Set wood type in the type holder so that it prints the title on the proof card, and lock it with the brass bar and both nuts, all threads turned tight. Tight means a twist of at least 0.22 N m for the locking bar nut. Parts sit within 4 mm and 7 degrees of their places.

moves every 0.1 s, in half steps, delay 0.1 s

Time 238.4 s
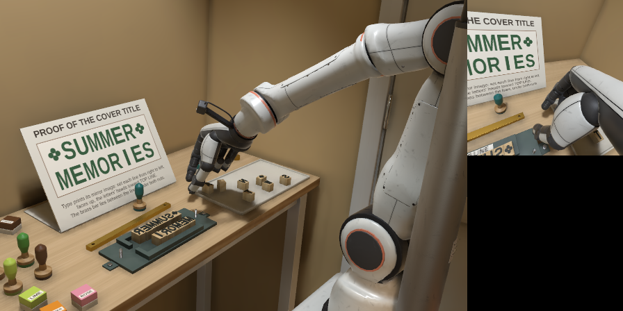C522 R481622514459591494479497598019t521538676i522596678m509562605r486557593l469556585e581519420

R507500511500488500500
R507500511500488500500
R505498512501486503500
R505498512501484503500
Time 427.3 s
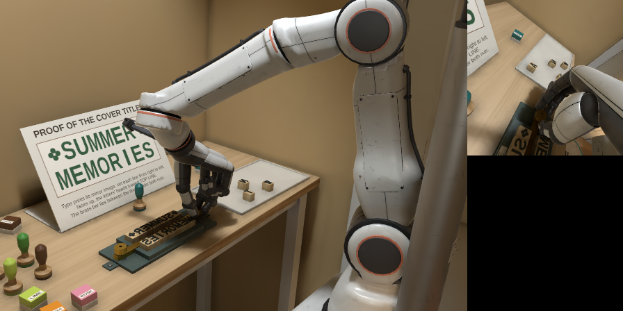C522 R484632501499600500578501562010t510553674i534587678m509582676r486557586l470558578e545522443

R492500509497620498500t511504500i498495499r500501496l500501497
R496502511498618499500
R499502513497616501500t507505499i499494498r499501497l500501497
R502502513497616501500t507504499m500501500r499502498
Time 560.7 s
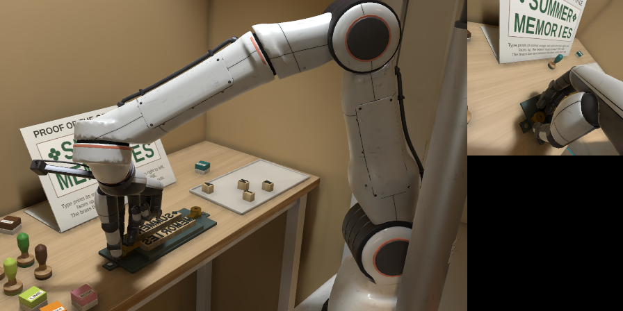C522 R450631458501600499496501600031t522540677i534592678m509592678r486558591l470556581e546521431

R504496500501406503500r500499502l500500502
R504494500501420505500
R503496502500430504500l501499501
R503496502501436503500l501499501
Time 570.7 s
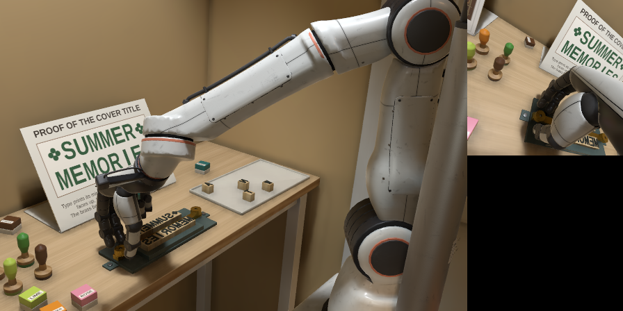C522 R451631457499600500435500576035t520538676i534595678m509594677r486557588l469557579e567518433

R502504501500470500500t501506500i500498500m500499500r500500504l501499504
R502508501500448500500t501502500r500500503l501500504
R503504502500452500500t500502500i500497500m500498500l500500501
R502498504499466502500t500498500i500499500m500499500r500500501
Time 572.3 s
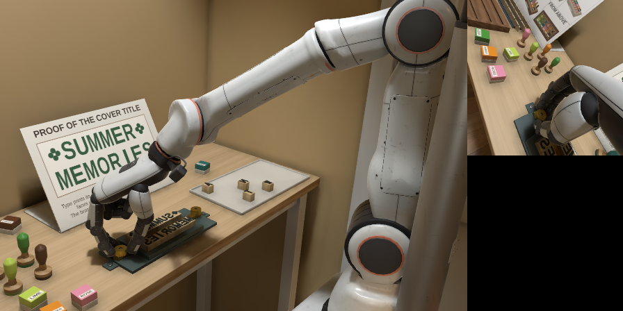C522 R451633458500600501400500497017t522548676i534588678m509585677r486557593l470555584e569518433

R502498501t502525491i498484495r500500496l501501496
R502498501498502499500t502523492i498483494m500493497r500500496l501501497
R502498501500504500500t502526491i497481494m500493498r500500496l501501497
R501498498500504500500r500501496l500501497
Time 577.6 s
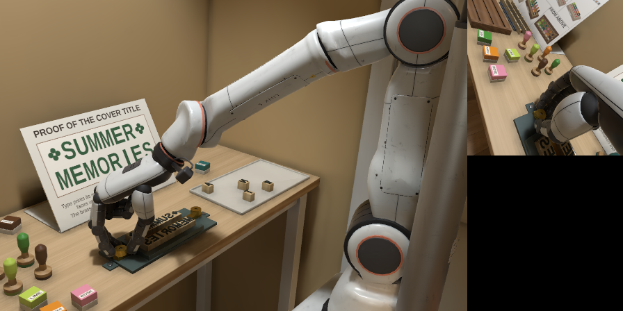C522 R451633458496600500400496497014t521550676i534588678m508581677r486557592l470555583e569518432

R512498500500506500500t504524491i497483495m500490496r500500496l501501496
R513498498498510499500t504526490i496480493m500489495r500500496
R511500497498516499500t504526490i496478493m499488495r500501496l500501497
R509500496499520497500t504524490m499487494r500501496l500501497
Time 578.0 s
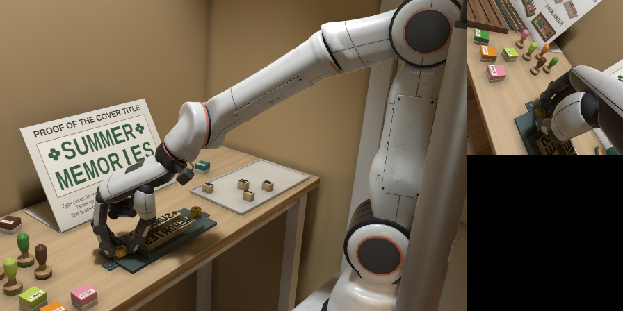C522 R452633458496600500400496503011t521555675i535591679m509582677r486557586l471556577e572518432

R510500494501522498500t505524490i495477492r499501496l500501497
R510500494501524498500
R510500494498524499500t507523491r499501497l500501498
R507500495498522499500
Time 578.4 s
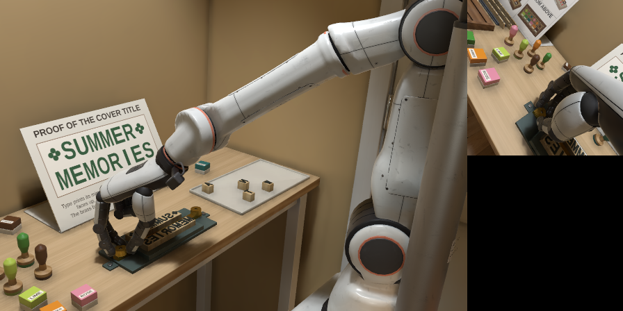C522 R452633458496600501402496518010t519556675i536591679m507582677r486558582l470557574e574518431

R507500495499522497500
R507500495499524497500m501486493r500502499l500501499
R507502495499522497500
R507502495499522497500t510522491m500484492r500502499
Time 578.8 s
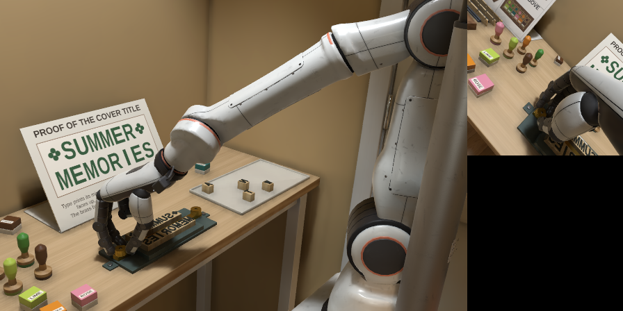C522 R452633458496600501407496536010t518556675i535591679m508583678r486559580l469559573e575518431

R507502492499522497500
R507502492499524497500
R508502491499534497500
R506502490499546497500t513522492i495477492r500501499
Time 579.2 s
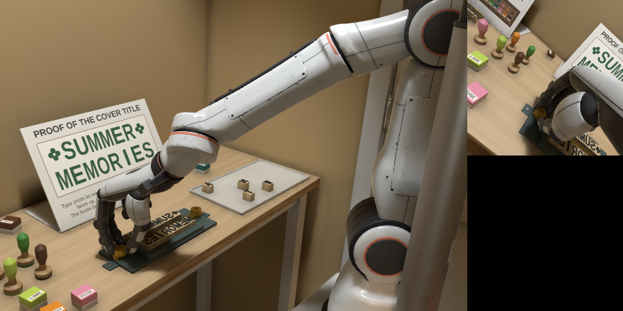C522 R452633457496600502415496552010t516556674i535590679m508585678r486560580l469559572e574518432

R505502491499548497500
R505502491499538497500t517521492m499480491
R507504492499524497500
R507504495t520523491i496479492m499477489
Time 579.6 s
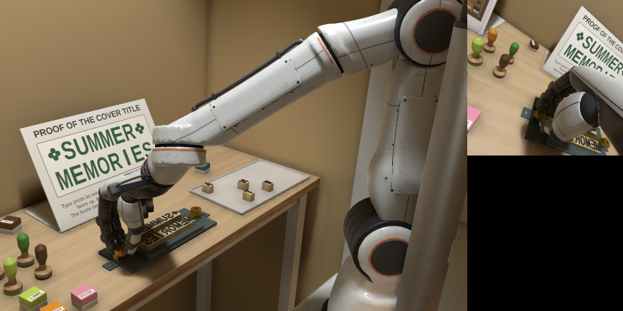C522 R451632456497600504433495574013t516555675i534589679m509588680r486561579l469559572e569518433

Rt514524491
R508504498497504498500
Rt512523491i495480493m498479490
R504504500t506511496i497490497m499489495
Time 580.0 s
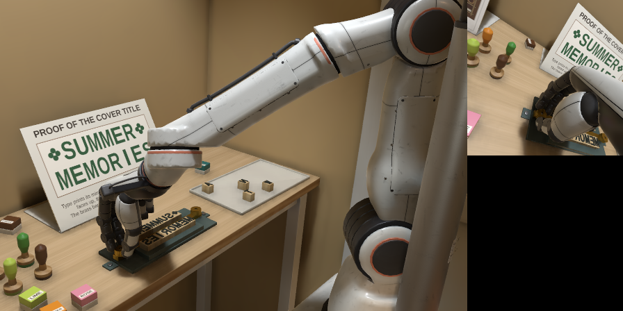C522 R451632457497600504434495575014t520554675i535589679m510588679r486561579l469559572e569518433

R499502506t499500500i500501500m499500500
R496498507497504498500t500499500m500502500
R497496505495502497500t501500500i500502500m500503501
R498494503t501500500i500503500m501504501
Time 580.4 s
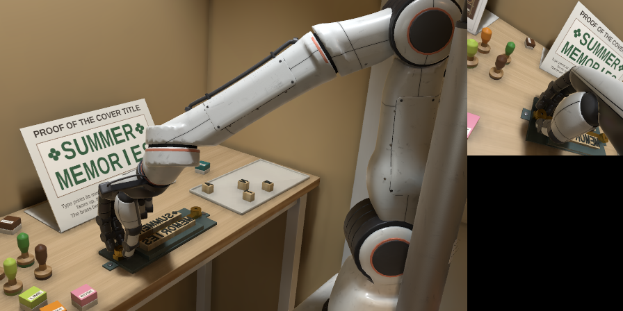C522 R451632457498600503435496576017t519550676i535590679m509588679r486561579l469559572e568518433

R498492503497502498500t501499499i500504500m500504500
Rt502490500i500507500m500507499r500499502l500499502
R501496503498500499500t503488500i499504500m499504499r500497509l501497508
R502498501i499501500m499502499r500498507l501498505
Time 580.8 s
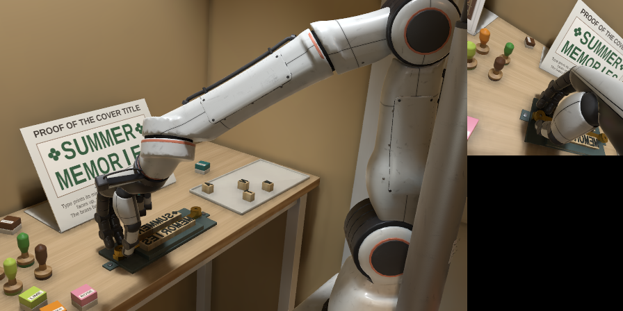C522 R451631457500600500435499576026t520546676i535594679m510593679r486561580l469559572e567518433

Rt501497500l501498508
Rr500498505l501499506
R502492501
R502480501r500498504
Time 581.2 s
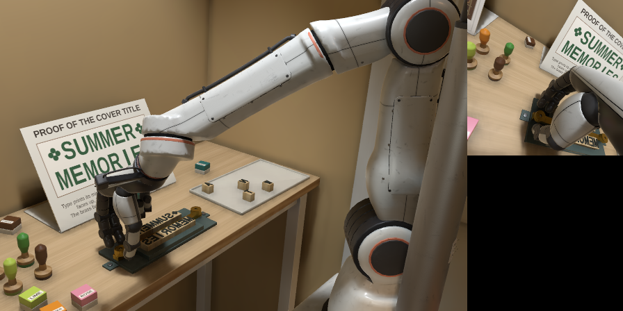C522 R451631457500600500435500576036t522538676i534595679m509595678r486557589l470556583e567518433

R504462500r500500503l500500501
R505446499t499499501m500501500
R518440489t499493501i500506500m500506500
R532444477t500488500i500512499m500512499
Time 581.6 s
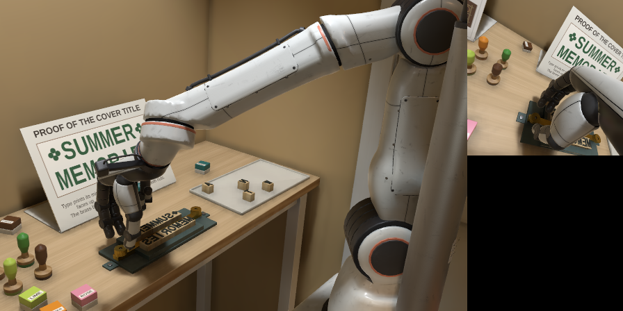C522 R451622457500600500435500576037t522537677i534595679m509596678r486557593l470555585e574518432

R550446464m500510500
R565442454t500494500i500506500m500506500
R570440450
R566446453
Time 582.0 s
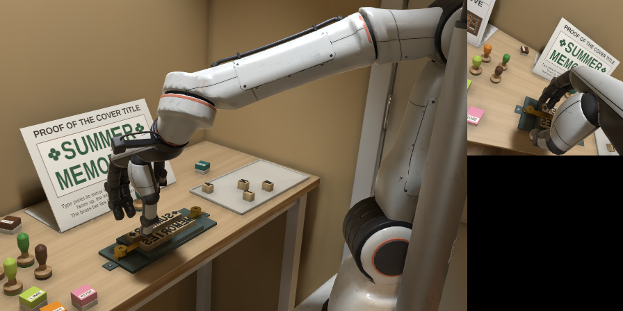C522 R461611450499600501435499576059t522526676i534607678m509607678r486557593l470555585e587519434

R551458463
R535474474
R519488488
hold
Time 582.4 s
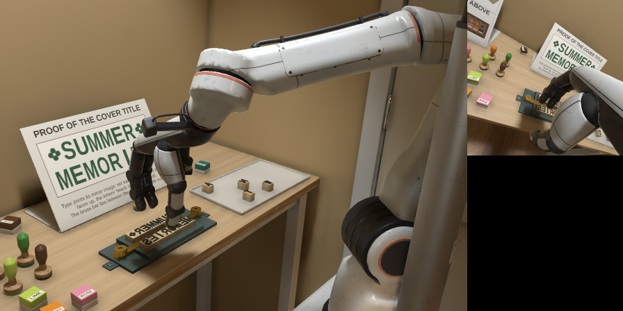C522 R472601441498600501435498576060t521526677i534607678m509607678r486557593l470555585e599523439

hold
hold
hold
hold
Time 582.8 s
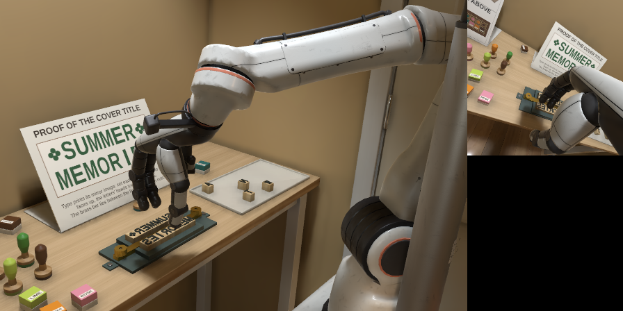C522 R473601441500600500435500576060t521526677i534607678m509607678r486557593l470555585e599523438

hold
hold
hold
hold
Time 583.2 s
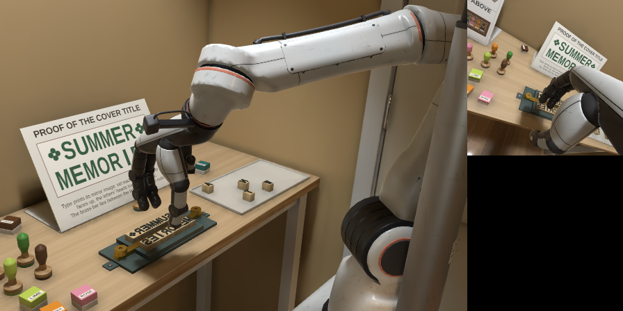C522 R473601441500600500435500576060t521526677i534607678m509607678r486557593l470555585e599523438

hold
hold
hold
hold
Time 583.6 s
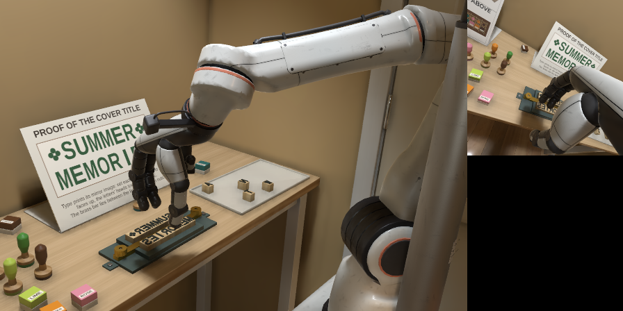C522 R473601441500600500435500576060t521526677i534607678m509607678r486557593l470555585e599523438

done
